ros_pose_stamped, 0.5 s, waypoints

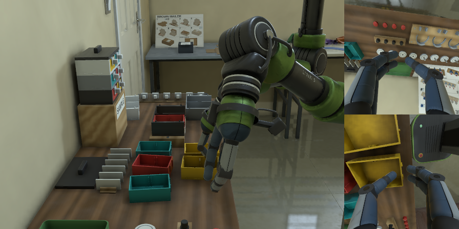R 378 28 48, -4 0 -100, -100 5 4, 21, tips 0 -20 146, 12 19 147, -12 19 147. L 410 424 216, 25 0 -97, -2 100 0, 14, tips 0 16 145, 12 -15 146, -12 -15 146. Base. Camera 446 982 542, 6 -94 -35, -100 -5 -3
right_pose: {position: {x: 0.3780, y: 0.0284, z: 0.0478}, orientation: {x: 0.688, y: -0.725, z: -0.015, w: 0.015}}
right_gripper: {position: 0.0215}
right_thumb: {thumb_x: 0.0000, thumb_y: -0.0196, thumb_z: 0.1456}
right_index: {index_x: 0.0115, index_y: 0.0188, index_z: 0.1467}
right_middle: {middle_x: -0.0115, middle_y: 0.0191, middle_z: 0.1467}
left_pose: {position: {x: 0.4096, y: 0.4240, z: 0.2164}, orientation: {x: -0.010, y: 0.992, z: -0.001, w: 0.124}}
left_gripper: {position: 0.0143}
left_thumb: {thumb_x: 0.0000, thumb_y: 0.0161, thumb_z: 0.1449}
left_index: {index_x: 0.0115, index_y: -0.0154, index_z: 0.1463}
left_middle: {middle_x: -0.0115, middle_y: -0.0151, middle_z: 0.1464}
base: {forward: 0.0000, left: 0.0000, turn_left: 0.000}

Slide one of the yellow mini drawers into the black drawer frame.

right_pose: {position: {x: 0.3777, y: 0.0281, z: 0.0363}, orientation: {x: 0.689, y: -0.725, z: -0.015, w: 0.015}}
right_gripper: {position: 0.0213}
right_thumb: {thumb_x: 0.0000, thumb_y: -0.0199, thumb_z: 0.1457}
right_index: {index_x: 0.0115, index_y: 0.0186, index_z: 0.1469}
right_middle: {middle_x: -0.0115, middle_y: 0.0186, middle_z: 0.1469}
left_gripper: {position: 0.0144}
left_thumb: {thumb_x: 0.0000, thumb_y: 0.0157, thumb_z: 0.1450}
left_index: {index_x: 0.0115, index_y: -0.0153, index_z: 0.1463}
left_middle: {middle_x: -0.0115, middle_y: -0.0150, middle_z: 0.1465}
